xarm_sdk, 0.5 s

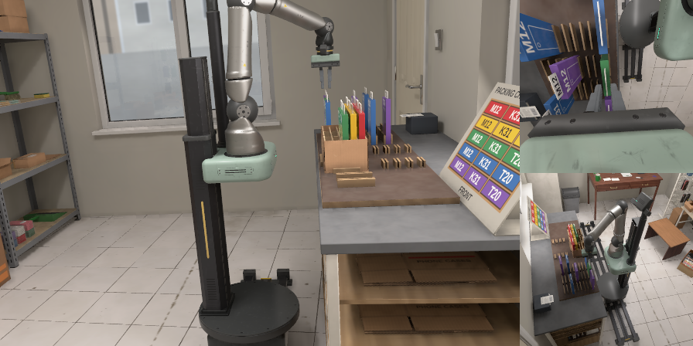R 352 210 1100, 0 0 -100, -100 -1 0, 16. Base. Camera 317 -1680 1251, -13 96 -25, 99 12 -7
arm.set_servo_cartesian([351.6, 210.0, 1100.3, 179.9, -0.1, -89.3])
arm.set_gripper_position(122)
base.move(0.0, 0.0, 0.0)

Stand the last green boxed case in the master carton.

arm.set_servo_cartesian([351.7, 209.5, 1075.5, 179.9, 0.0, -89.3])
base.move(0.0, -0.2, 0.0)
